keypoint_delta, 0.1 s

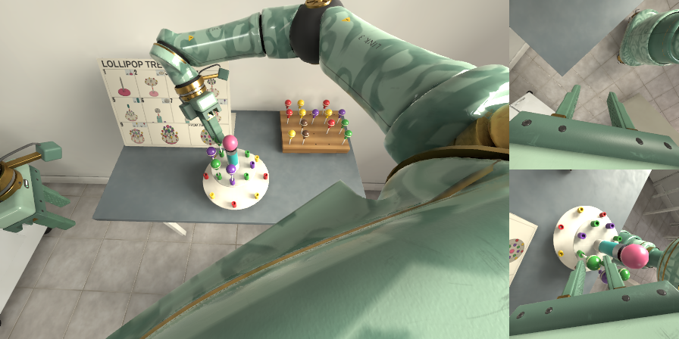R -103 430 358, 32 90 -31, 61 -44 -66, 32. L -395 405 134, 0 100 0, 57 0 -82, 48. Base. Head -33 60. Camera 638, 0 86 51, 100 0 0

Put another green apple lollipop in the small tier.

R519483517495502502493504499 L500500500 B500500500 E501500
